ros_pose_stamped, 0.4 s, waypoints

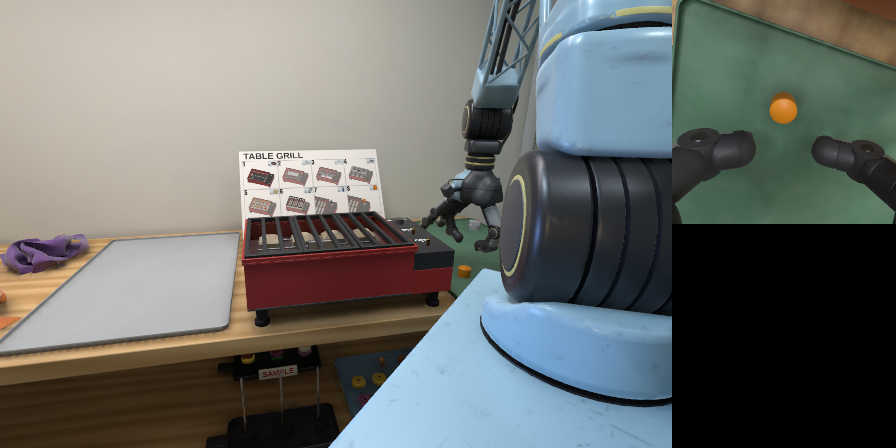R 284 -440 84, 2 -1 -100, 90 -44 2, 40, tips 0 -33 158, 30 124 157, 0 30 160, -30 125 157. Base. Camera 66 360 372, 57 -76 -30, -80 -60 0
pose: {position: {x: 0.2837, y: -0.4403, z: 0.0840}, orientation: {x: 0.847, y: 0.531, z: 0.006, w: 0.009}}
gripper: {position: 0.0396}
thumb: {thumb_x: 0.0000, thumb_y: -0.0326, thumb_z: 0.1575}
index: {index_x: 0.0303, index_y: 0.1245, index_z: 0.1571}
middle: {middle_x: 0.0000, middle_y: 0.0303, middle_z: 0.1599}
ring: {ring_x: -0.0303, ring_y: 0.1247, ring_z: 0.1568}
base: {forward: 0.0000, left: 0.0000, turn_left: 0.000}

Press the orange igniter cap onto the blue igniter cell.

pose: {position: {x: 0.2834, y: -0.4403, z: 0.0700}, orientation: {x: 0.845, y: 0.535, z: 0.006, w: 0.009}}
thumb: {thumb_x: 0.0000, thumb_y: -0.0316, thumb_z: 0.1572}
index: {index_x: 0.0303, index_y: 0.1255, index_z: 0.1569}
middle: {middle_x: 0.0000, middle_y: 0.0305, middle_z: 0.1599}
ring: {ring_x: -0.0303, ring_y: 0.1248, ring_z: 0.1567}
base: {forward: -0.0001, left: 0.0000, turn_left: 0.000}
